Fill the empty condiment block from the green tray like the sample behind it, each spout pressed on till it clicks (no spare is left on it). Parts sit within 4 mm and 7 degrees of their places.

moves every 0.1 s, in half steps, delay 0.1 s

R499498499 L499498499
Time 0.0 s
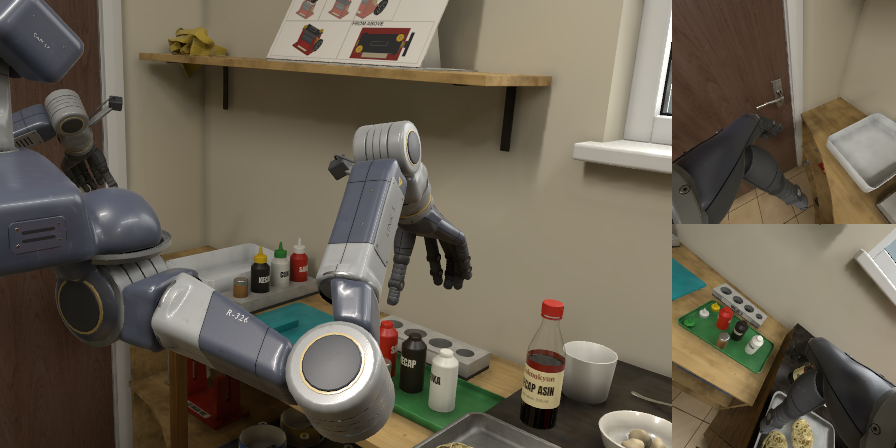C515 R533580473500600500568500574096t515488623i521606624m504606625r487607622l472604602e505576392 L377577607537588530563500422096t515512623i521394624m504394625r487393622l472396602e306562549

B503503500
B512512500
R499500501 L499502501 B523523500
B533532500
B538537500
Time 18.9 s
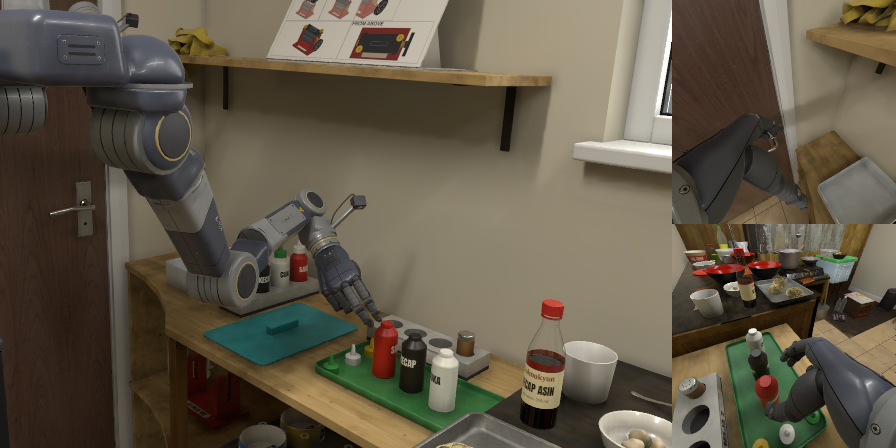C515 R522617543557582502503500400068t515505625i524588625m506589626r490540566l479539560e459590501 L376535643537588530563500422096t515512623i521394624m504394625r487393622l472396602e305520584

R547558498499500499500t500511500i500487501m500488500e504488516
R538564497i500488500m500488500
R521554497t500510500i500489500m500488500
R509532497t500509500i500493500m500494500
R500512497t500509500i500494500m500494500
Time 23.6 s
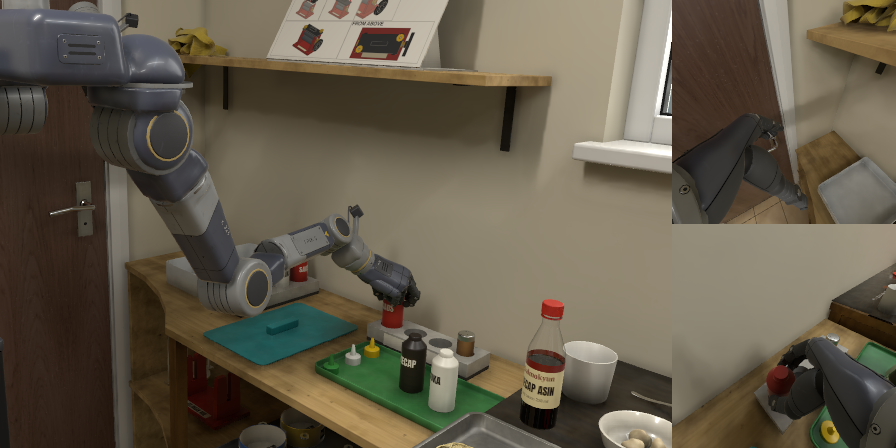C515 R538628586516582555597499474039t515518624i524571626m505572626r490543556l478542551e464591496 L376535643537588530563500422096t515512623i521394624m504394625r487393622l472396602e305520584

hold
R499500496
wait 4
R500502497t500507499i500497499m500497499
Rt499500500i500500501m500500501
Rt500499500i500502500m500502500
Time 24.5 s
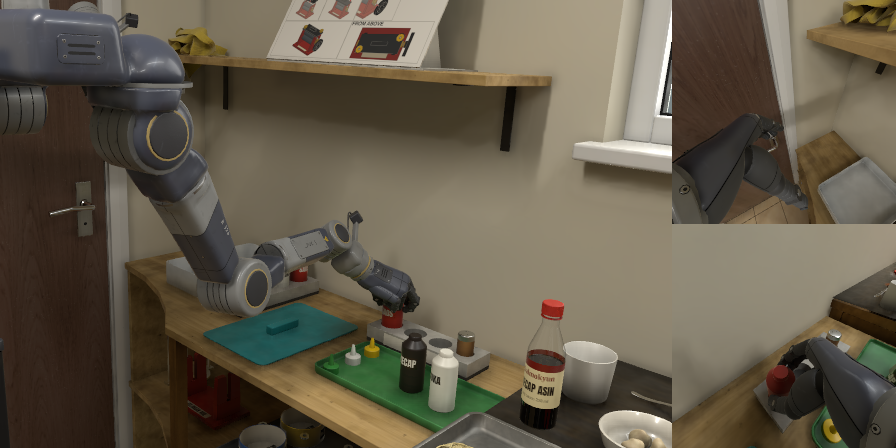C515 R538630586516582555597499474041t516517625i524572626m505573626r490543556l478542551e464591496 L376535643537588530563500422096t515512623i521394624m504394625r487393622l472396602e305520584

R500500497t500497500i500503500m500503500
R500498497t500497500i500504499m500504499
R500492497t500493500i500509500m500508500r500499502l500499501
R500478494t499489500i500514500m500513500r500497503l501497503
R501462486t499492500m501510500r500498506l500499504
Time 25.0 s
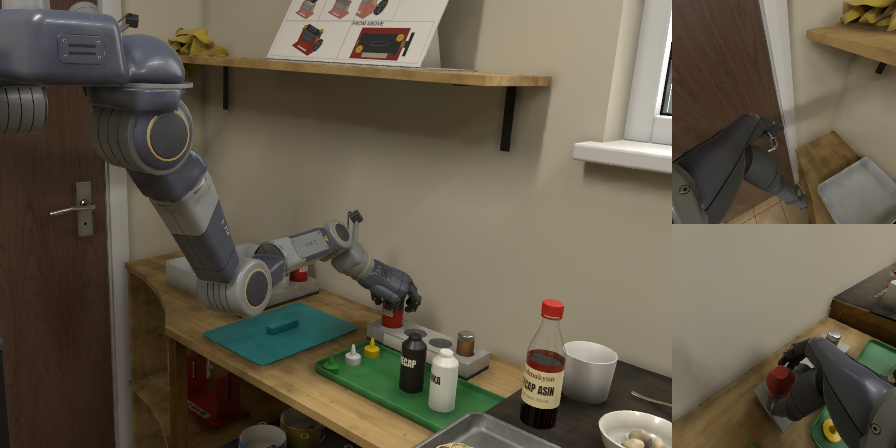C515 R537629586516582555597499474054t516511625i524580626m505580626r490542557l478541551e464591496 L376536643537588530563500422096t515512623i521394624m504394625r487393622l472396602e305520584

R506450462r500499504l500499503
R511450435500502500500l500501504
R516464414500504500500r500500502l501499504
R516480403501504501500r500500502l501499504
R517490397501504501500r500500502
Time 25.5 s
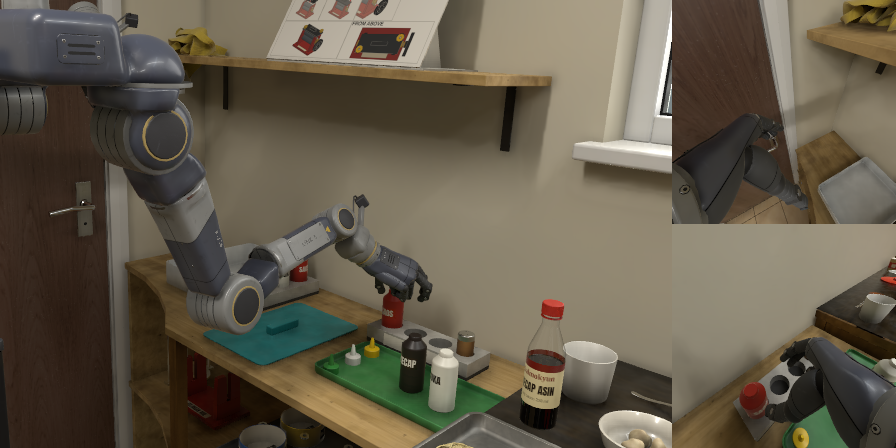C515 R540618568517582555596499472069t515505625i524589626m506588626r490540563l479539558e460596486 L376535643537588530563500422096t515512623i521394624m504394625r487393622l472396602e305520584

R517494397500504500500r500500502
R517494397500504500500r500500502
R517494397500504500500r500500502
R517496397500506500500
R517496397
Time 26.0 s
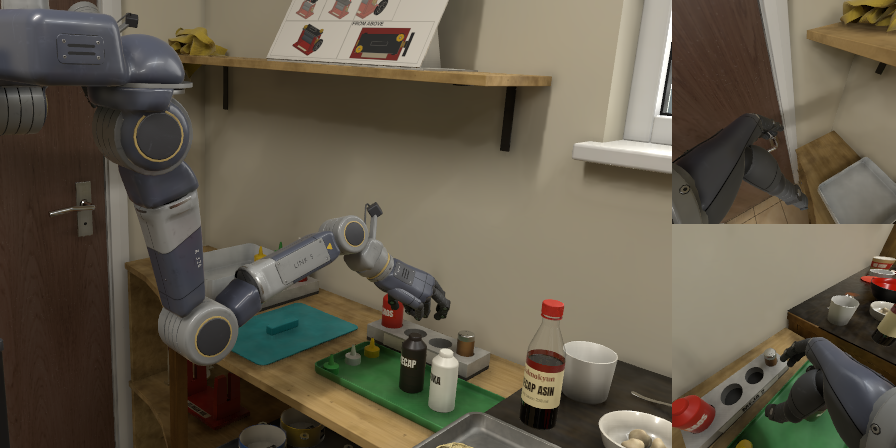C515 R545616543519582554595499469069t515505625i524589626m506588626r490540566l479539559e454600476 L376535643537588530563500422096t515512623i521394624m504394625r487393622l472396602e305520584

R517494397501504501500
R517496397501504501500
R515498399500506500500
R515500404
R513502423500504500500
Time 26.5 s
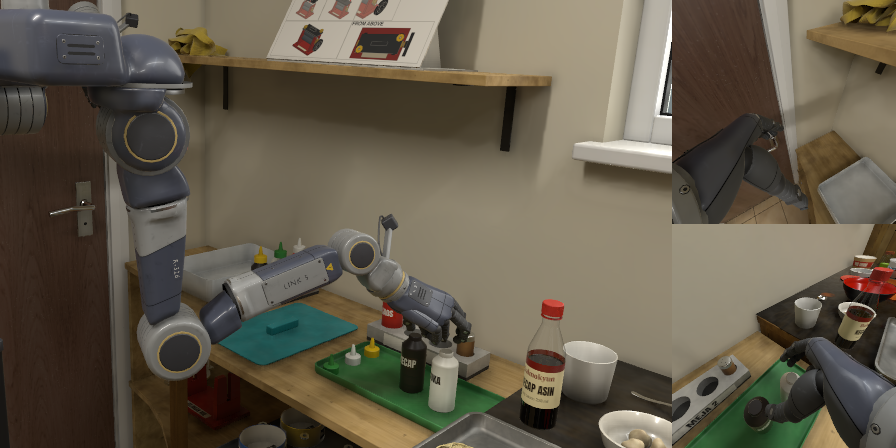C515 R549615516521582554593500464069t515505625i524589626m506588626r490540566l479539559e446602468 L376535643537588530563500422096t515512623i521394624m504394625r487393622l472396602e305520584

R508506447
R505508470
R503508486
hold
hold
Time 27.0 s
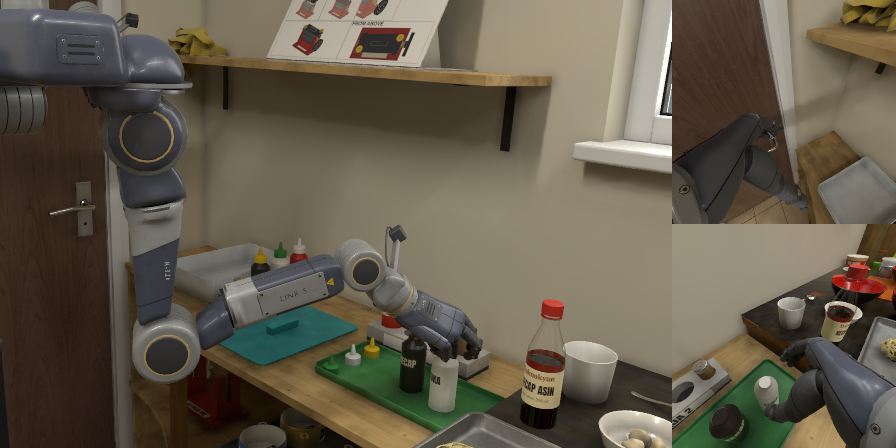C515 R551617506521582554593500463069t515505625i524589626m506588626r490540566l479539559e444603467 L376535643537588530563500422096t515512623i521394624m504394625r487393622l472396602e305520584

hold
R508530520t500507500i500494500m500492500
R515558540t500511500i500490500m500488500
R513564534t500511500i500490500m500488500
R505552517t500510500i500489500m500488500
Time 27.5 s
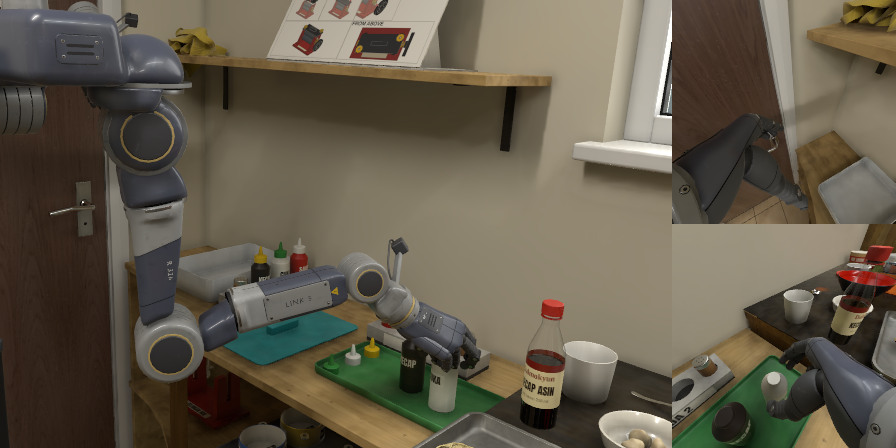C515 R553627512521582553593500463050t515514625i524580626m506577626r490540566l479539559e445603468 L376535643537588530563500422096t515512623i521394624m504394625r487393622l472396602e305520584

R501532504t500510500i500489500m500494500
R499512499t500508500i500493500m500499500
Rt500501499i500499499m500497499
Rt500506498i499496498m500494498r500500499l500500499
Rt500511497i499493498m500491497r500500497l501500497
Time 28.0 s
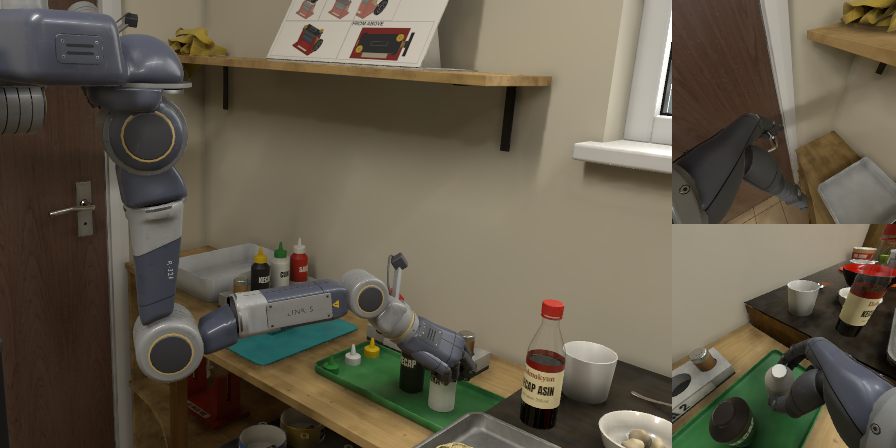C515 R553631513522582553593500463041t515517624i524573625m506573625r490540566l479539559e445603467 L376535643537588530563500422096t515512623i521394624m504394625r487393622l472396602e305520584

Rt500514498i499493499
Rt500515498i499493499m500492498r500500497
Rr500500497l501500497
R500496497
R500470497r500500497
